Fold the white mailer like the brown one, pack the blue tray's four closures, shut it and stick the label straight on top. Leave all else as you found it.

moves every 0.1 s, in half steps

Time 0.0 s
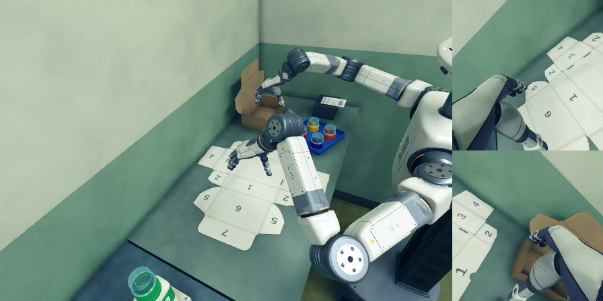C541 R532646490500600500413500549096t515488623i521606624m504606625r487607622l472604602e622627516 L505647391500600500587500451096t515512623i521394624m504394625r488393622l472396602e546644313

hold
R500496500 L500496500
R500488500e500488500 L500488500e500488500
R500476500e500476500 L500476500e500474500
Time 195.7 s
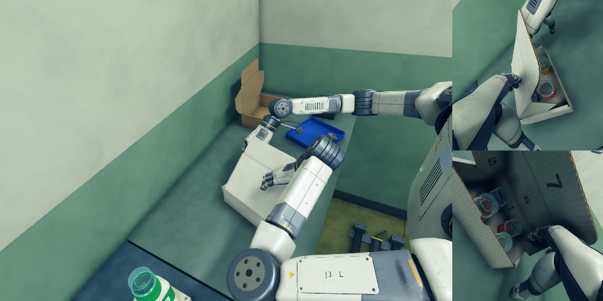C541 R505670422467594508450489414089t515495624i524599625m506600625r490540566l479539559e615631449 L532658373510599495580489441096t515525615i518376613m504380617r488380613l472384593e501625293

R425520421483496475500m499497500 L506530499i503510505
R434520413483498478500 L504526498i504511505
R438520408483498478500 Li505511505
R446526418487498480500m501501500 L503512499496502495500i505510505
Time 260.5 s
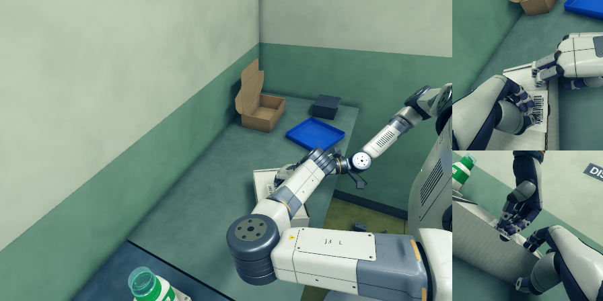C541 R548683407427569501431427500055t515512624i524582626m506582625r490540566l479539560e664633444 L538675390504600495554494416010t515466624i521440626m504440625r487440622l472438609e500615304

R507486500501500498500 L487484499498502499500
R515478495506500499500m500499500 L465478499500508500500m500498501
R524474489514498500500i500501501m500502501 L446478499502514501500i500503499m500503499e482468465
R527482484519498500500i501502501 L433488500502518501500i500505498m500504498
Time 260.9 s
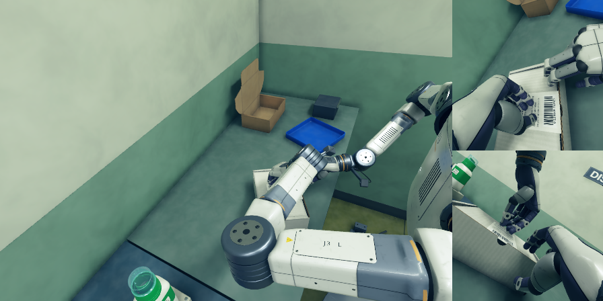C541 R551679406428569504431428496053t515512624i523580625m506580625r490540566l479539560e666629445 L532672390503600495549494413014t515466624i521436627m504437627r487440622l472438609e498611300

R527492484521500501500 L428496501502520501500
R528498482523500501500 L427500503503520499500
R528498482523498501500 L427498503503520499500
R525502480523498501500 L426498500502520501500
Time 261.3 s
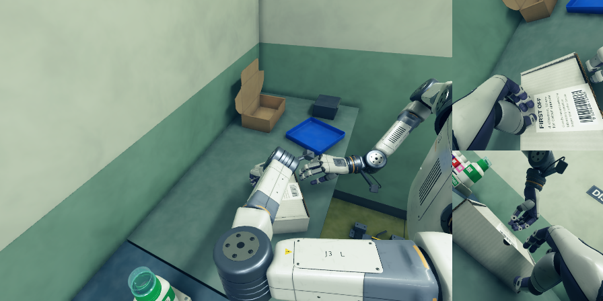C541 R557678402428567514431429484054t515512624i524581626m506581626r490540566l479539560e668627445 L516671390502600495536495407010t515466624i521441625m504440625r487440622l472438609e495607292

R517504480523498501500 L431502501503518502500e493484477
R508512477523498501500 L435514501503518502500
R500518474522498500500 L450528501502514501500
R495518475519500500500 L476542501500508500500
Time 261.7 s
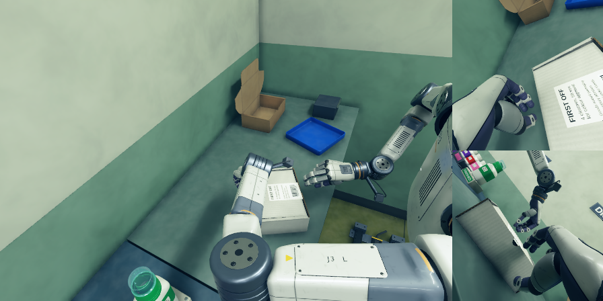C541 R559680398427564525432433472054t515512624i524581626m506581626r490540566l479539560e669631443 L503674391501600497524496403010t515466624i521441625m504440625r487440622l472438609e494606289

R493516481514500500500 L500544500
R492512490 L512530500
R492506497 L512514500
R496502500500500500500 L507504500
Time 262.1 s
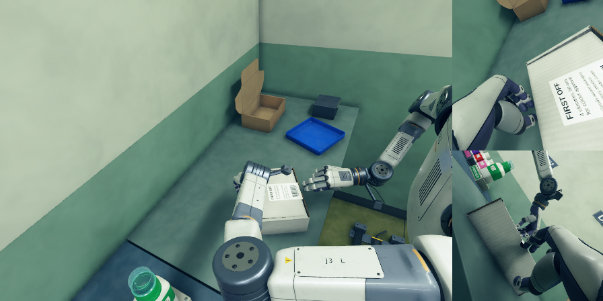C541 R557682396427562529431435467054t515512624i524581626m506581626r490540566l479539560e667636441 L504680391501600497523496403010t515466624i521441625m504440625r487440622l472438609e495610289

L503502499
hold
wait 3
R503500499
R503498499
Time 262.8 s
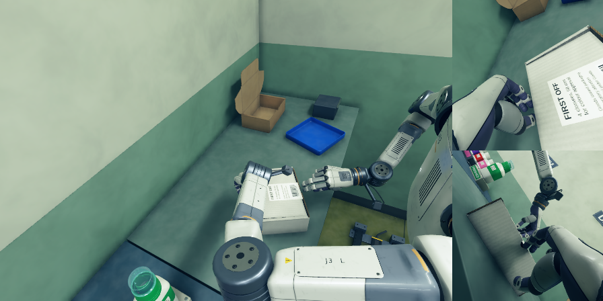C541 R557682396427562529431435467054t515512624i524581626m506581626r490540566l479539560e667636441 L504681391501600497523496403010t515466624i521441625m504440625r487440622l472438609e495610289

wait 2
R500500500
hold
R498502499 L502500501
R492502497 L504500500
R488502497 L506500502
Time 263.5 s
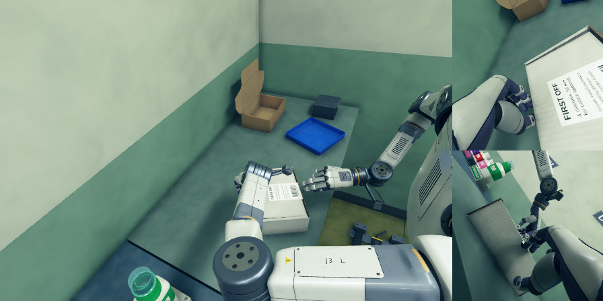C541 R557682395427562529431435467054t515512624i524581626m506581626r490540566l479539560e667636441 L505681391501600497523496403010t515466624i521441625m504440625r487440622l472438609e495610290

R487502499
R487502501
R487502501
R488504500 Lt501500500
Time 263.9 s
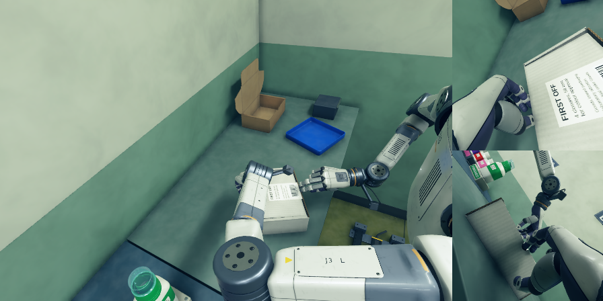C541 R554682395427562529431435467053t515512624i524579626m506581626r490540566l479539560e666638440 L505681391501600497523496403010t514466624i520441625m504440625r487440622l472438609e495610290

R487504499i500502500
R486504500i500504500 Li501500500
R485504502i500506500 L503502499
R485504502 Lt503501500
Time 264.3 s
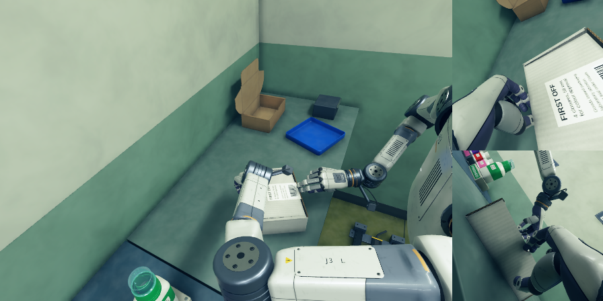C541 R552683395427562529432435467052t515512624i523576625m506581626r490540566l479539560e664640440 L504680391501600497523497403010t513465624i521440625m504440625r487440622l472438609e495610290

R482504503i501509501 Li501501500
R483506504i502511501
Ri502513501 Lt504502501i501502500
Ri503515501
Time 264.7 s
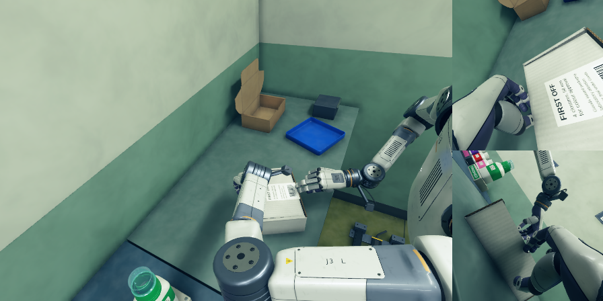C541 R551682395426562528432434467051t515512624i522574624m506581626r490540566l479539560e664640439 L504680390500600497524497403010t513465624i521439626m504440625r487440622l472438609e495610289

Ri503516501
Ri503518501 Lt505503501i501503499
R495506504t500499500i503520501m500501500 L509502501t506516501i501490500m500488500r500490500l500490500
R502506504i504521500 L503502502t506531500i501476499m500481500r501483500l500479500
R515504502i504521500 L496500502t507534499i501472499l500483500
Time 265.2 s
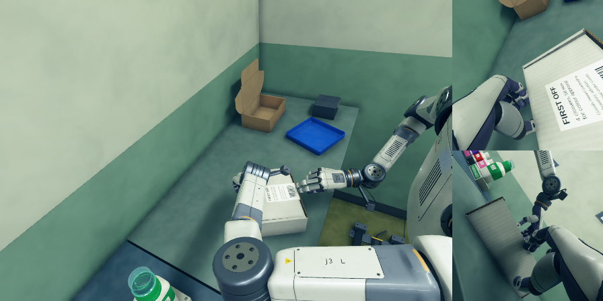C541 R552683395427562528432435467056t515511624i524581626m506584626r490540566l479539560e664640439 L503681391501600497523496403041t514482625i521425625m504426625r488428622l472423610e495610289

R527502503i503519499 L488498500t508529498i501476498m500488500r500488500l501490500
R529490507 L485484498t507517497i501486498r499492500l500495500
R524474515i501509499m500494499 L489466495t504505498i499500500e494472494
R518458528i500505499m500492498 L493444488500498500500t498491501i499508501
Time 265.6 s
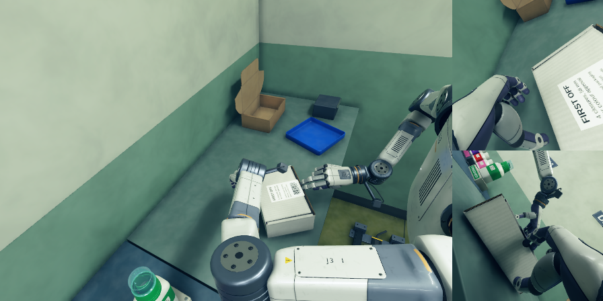C541 R558680397427562529431435467064t515511624i526592626m507587626r490540566l479539560e667635441 L501676390501600497523497403074t522503622i521410624m504418625r487418622l472415610e495607288

R515446543496502500500i500502499 L496428476500496500500t496487502i499509502r500499500
R507442559489504502500i500500499m499491498 L502428456500490500500t496488502i500506501
R495450571483506504500i499498499m499492498 L510442435498486499500
R487460577481508504500i499494500m499499500 L517454421497482498500t497497500
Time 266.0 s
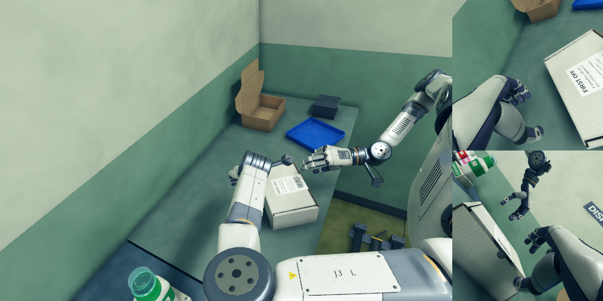C541 R558669410427564525432431475058t515511624i525591624m506578624r490540566l479539560e670619447 L502662379502600496530496405057t517490624i521418625m504418625r487417622l472415610e493600279

R482462581479508503500i499492501m500503501 L521458416497480498500
R482462581479508503500i499493501m500504501 L522460417497478498500e505472429
R483462582479508503500 L522460417496478500500e507472429
R486468574481508504500 L521464423497482501500e510476435
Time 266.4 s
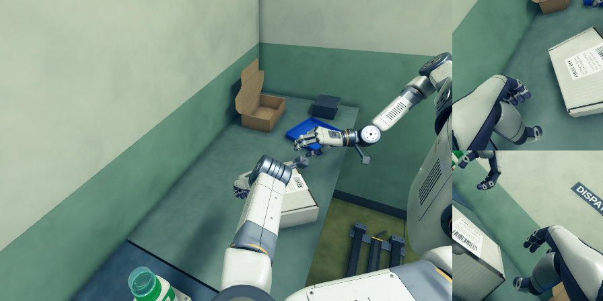C541 R555661427427565519432427490056t515511624i524583626m506582625r490540566l479539560e671607451 L506653362503600495545495411056t515489624i521418625m504418625r487417622l472415610e494594264

R485472564483506504500 L516468434498486499500
R490480546487504501500 L511478453497488498500
R494486532492504502500 L509486468497492498500
R497492519 L505492482498496499500
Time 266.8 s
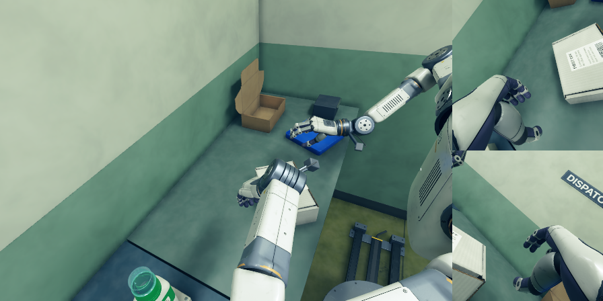C541 R553657436426566516433425498056t515511624i524583626m506582625r490540566l479539560e671601451 L509649352504600494551493415056t515489624i521418625m504418625r487417622l472415610e496592254

R497496508
hold
hold
hold
R502508482497496498500
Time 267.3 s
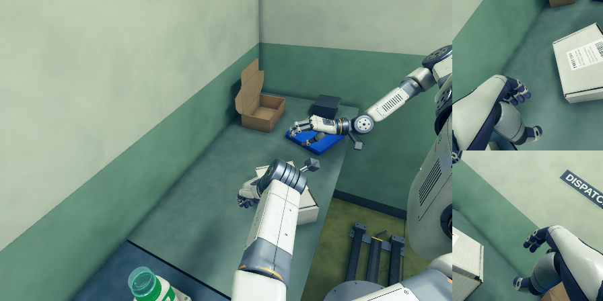C541 R552657436426565516433425498056t515511624i524583626m506582625r490540566l479539560e671601451 L508649352504600494552493415056t515489624i521418625m504418625r487417622l472415610e496591253

R502518463495492497500
R502528442494486498500
R502534426494482498500
R503540417492480497500
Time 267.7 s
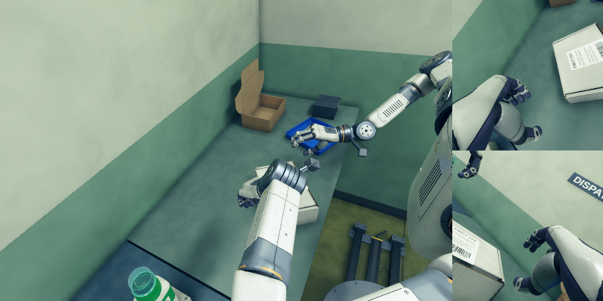C541 R553662425426567507433426495056t515511624i524583626m506582625r490540566l479539560e671607451 L509649352504600494552493415056t515489624i521418625m504418625r487417622l472415610e496591253

R504542412490480496500
R504544412490480496500
R502546418490482496500e485554490
R498550440495488497500
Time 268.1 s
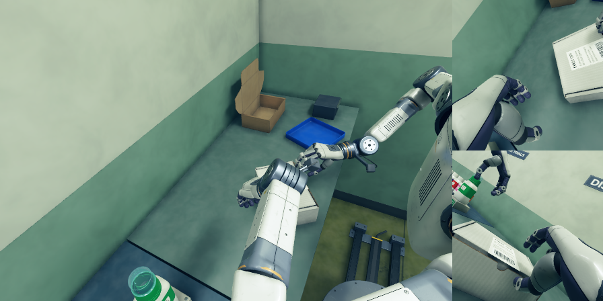C541 R554671406428569492432427491056t515511624i524583626m506582625r490540566l479539560e668619449 L509649352504600494552493415056t515489624i521418625m504418625r487417622l472415610e496591253

R495552463497492498500 L500500500
R497544479
R498532489
R498522496
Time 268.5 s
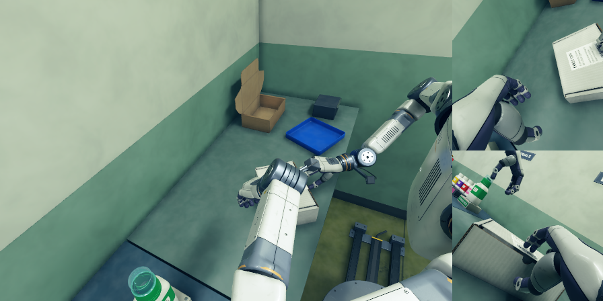C541 R553680400429569488432428489056t515511624i524583626m506582625r490540566l479539560e666627446 L509649352504600494552493415056t515489624i521418625m504418625r487417622l472415610e496591253

R500518500
R500520500
R500518500
R500516500
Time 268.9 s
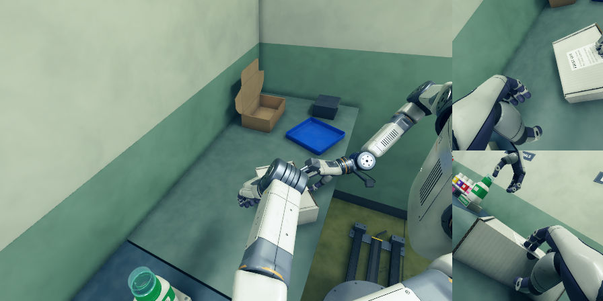C541 R553683400428568488433427489059t515511624i524584625m506585625r490540566l479539560e666629445 L509649352504600494552493415056t515489624i521418625m504418625r487417622l472415610e496591253

Ri500497500m501496501
Ri500496500m501495501
Ri500495500m501494501
R497510501i500495500m500493500
R499500502i500494500m500492500
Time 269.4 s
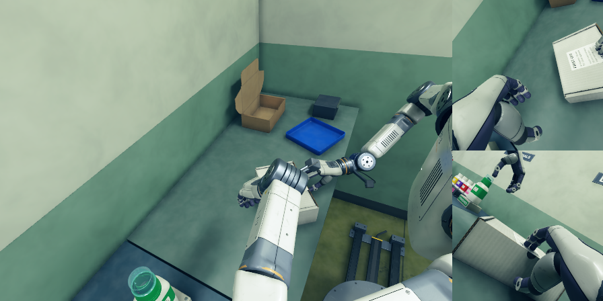C541 R553683400427568488433427490059t515511624i524585625m507586626r490540566l479539560e666629445 L509649352504600494552493415056t515489624i521418625m504418625r487417622l472415610e496591253

R502486501m500492500
R504470505i500495500m500492499
R510452511501500498500
R517432522502502501500i500502500m500502500
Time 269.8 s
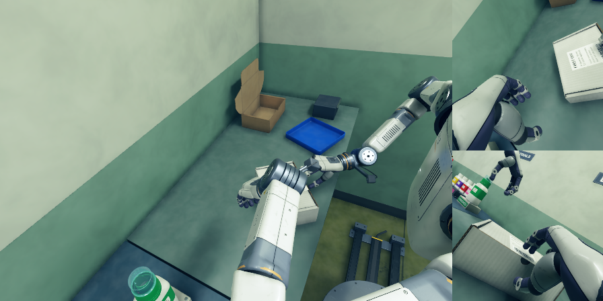C541 R554677401429569489432428489052t515511624i524579625m507577625r490540566l479539560e667624447 L508649352504600494552493415056t515489624i521418625m504418625r487417622l472415610e496591253

R522422536500504500500i500503500m500505500
R527432555500508500500
R531450574500512500500
R532462584500514500500
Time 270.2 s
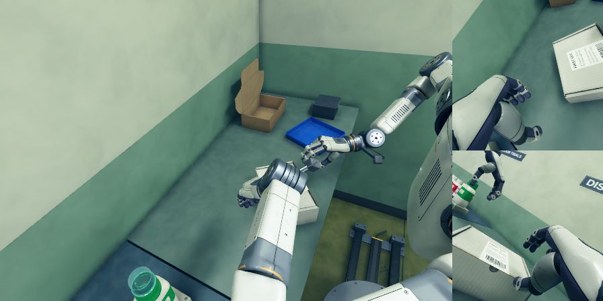C541 R559663412428569493431428493056t515511624i524582625m507582625r490540566l479539560e672604451 L509649352504600494552493415056t515489624i521418625m504418625r487417622l472415610e496591253

R532466587500514500500
R532466587500514500500
R532466584500514500500
R528470575500514500500
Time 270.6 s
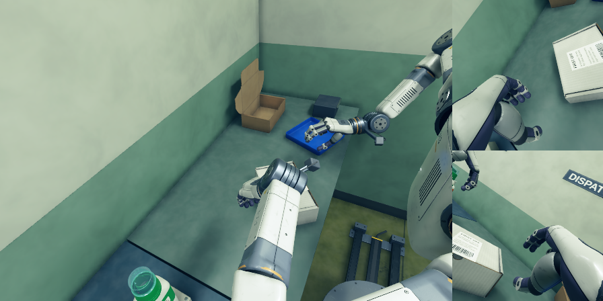C541 R566656431428569500431428500056t515511624i524582625m507582625r490540566l479539560e674584450 L509649352504600494552493415056t515489624i521418625m504418625r487417622l472415610e496591253

R523478560500510500500
R515486543500508500500
R509490527
R503494514
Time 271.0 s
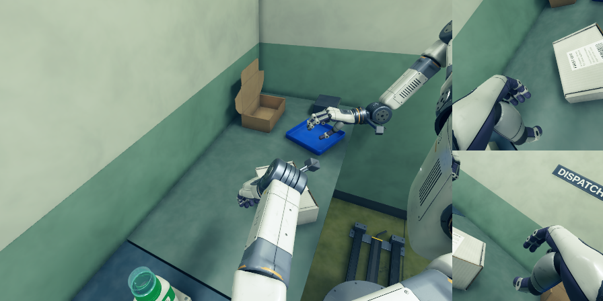C541 R570652440428570504431428504056t515511624i524582625m507582625r490540566l479539560e674576448 L509649352504600494552493415056t515489624i521418625m504418625r487417622l472415610e496591253

hold
R500500500
hold
hold
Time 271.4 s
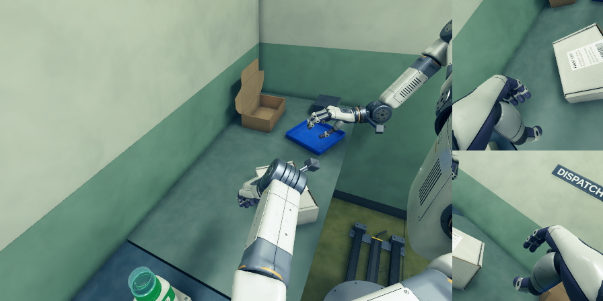C541 R570652441428569504431428504056t515511624i524582625m507582625r490540566l479539560e674575448 L509649352504600494552493415056t515489624i521418625m504418625r487417622l472415610e496591253

hold
hold
hold
hold
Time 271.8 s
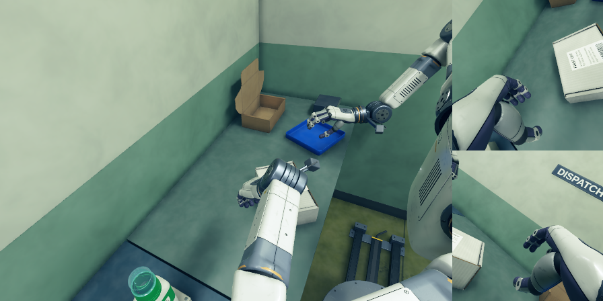C541 R570652441428570504431428504056t515511624i524582625m507582625r490540566l479539560e674575448 L509649352504600494552493415056t515489624i521418625m504418625r487417622l472415610e496591253

done
